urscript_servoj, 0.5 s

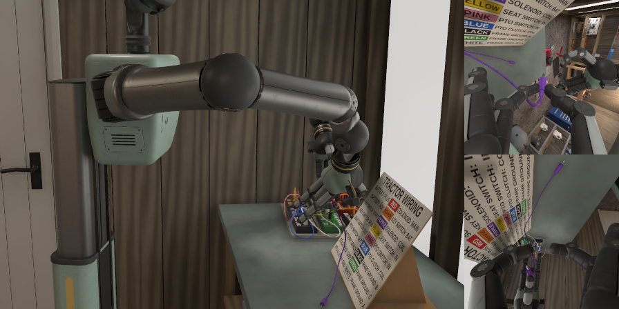R joints 101 46 -108 97 -51 27 -48, 567 -126 252, -1 56 -83, -96 -25 -15, 21, tips 0 -20 129, 23 98 133, 0 19 130, -23 97 134. L joints 91 45 -98 102 -34 21 -112, 568 5 290, 7 -78 -62, 0 -62 78, 4, tips 0 12 144, 23 -87 141, 0 -10 146, -23 -85 143. Torso joints 858. Base. Camera 409 -1327 606, -8 98 -19, 100 8 1
servoj([1.7681, 0.8014, -1.8863, 1.6881, -0.8912, 0.4743, -0.8439]) # right
rq_move(212) # right
set_thumb([0.000, -0.020, 0.129]) # right
set_index([0.023, 0.098, 0.133]) # right
set_middle([0.000, 0.019, 0.130]) # right
set_ring([-0.023, 0.097, 0.134]) # right
servoj([1.5876, 0.7774, -1.7094, 1.7789, -0.6002, 0.3629, -1.9556]) # left
rq_move(247) # left
set_thumb([0.000, 0.012, 0.144]) # left
set_index([0.023, -0.087, 0.141]) # left
set_middle([0.000, -0.010, 0.146]) # left
set_ring([-0.023, -0.085, 0.143]) # left
set_torso([0.858])
set_base([0.000, 0.000, 0.0000])

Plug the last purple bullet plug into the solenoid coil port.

servoj([1.7308, 0.6732, -1.9700, 1.7170, -1.0611, 0.2670, -0.4005]) # right
rq_move(211) # right
set_index([0.023, 0.102, 0.129]) # right
set_ring([-0.023, 0.102, 0.129]) # right
servoj([1.6066, 0.9484, -1.7302, 1.8152, -0.6377, 0.4667, -2.0533]) # left
rq_move(255) # left
set_thumb([0.000, -0.014, 0.129]) # left
set_middle([0.000, 0.030, 0.119]) # left
set_base([0.000, 0.000, 0.0003])
